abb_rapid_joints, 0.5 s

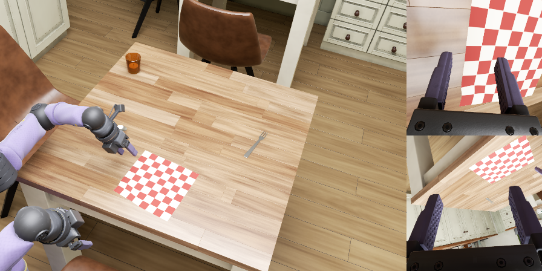R joints 135 12 -77 66 -59 87 -171, 419 65 210, 8 52 -85, -83 51 22, 68. L joints 131 101 -89 113 -105 95 98, 340 431 62, 40 27 -88, 92 -6 40, 43. Torso joints 119. Camera 792 -330 1056, -19 67 -72, 93 35 8
T_ROB_R: MoveAbsJ [135.0,12.2,-77.4,66.1,-59.2,87.3,-170.9], vmax, fine, tool0;
T_ROB_R: g_MoveTo 68.0;
T_ROB_L: MoveAbsJ [130.5,100.9,-88.7,113.5,-104.9,95.2,98.1], vmax, fine, tool0;
T_ROB_L: g_MoveTo 43.4;
Set_torso [119.0];

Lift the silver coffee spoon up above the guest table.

T_ROB_R: MoveAbsJ [134.9,12.2,-77.4,65.9,-59.2,87.3,-171.0], vmax, fine, tool0;
T_ROB_L: MoveAbsJ [135.9,109.6,-84.9,103.8,-101.6,101.9,112.9], vmax, fine, tool0;
T_ROB_L: g_MoveTo 40.4;
